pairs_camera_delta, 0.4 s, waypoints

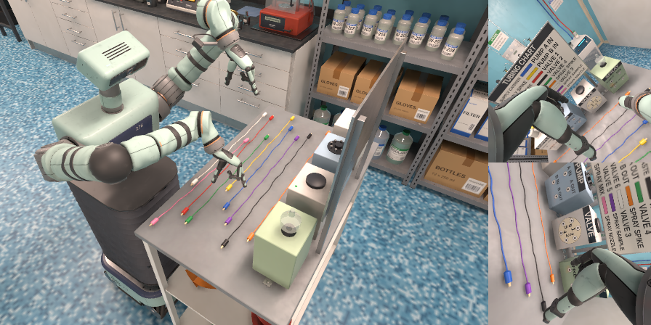R -45 62 976, -10 93 36, 99 13 -7, 60, tips 13 -11 103, 13 88 104, 5 37 63. L -7 -215 895, -2 73 68, -84 -38 39, 60, tips 13 11 103, 13 -88 104, 5 -36 63. Base. Camera 864, 1 -73 -68

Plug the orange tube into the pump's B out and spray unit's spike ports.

R: position x=-31 y=+17 z=-14 rotation rx=-5.2 ry=+12.5 rz=+13.9 grip=-1 thumb thumb_x=+0 thumb_y=+0 thumb_z=+0 index index_x=+0 index_y=+1 index_z=+0 middle middle_x=+0 middle_y=+0 middle_z=+0 | L: position x=+0 y=+0 z=+0 rotation rx=+0.1 ry=+0.0 rz=+0.0 grip=+1 thumb thumb_x=+0 thumb_y=+0 thumb_z=+0 index index_x=+1 index_y=-1 index_z=+0 middle middle_x=+0 middle_y=+0 middle_z=+0 | base forward=+0 left=+0 turn_left=+0.0
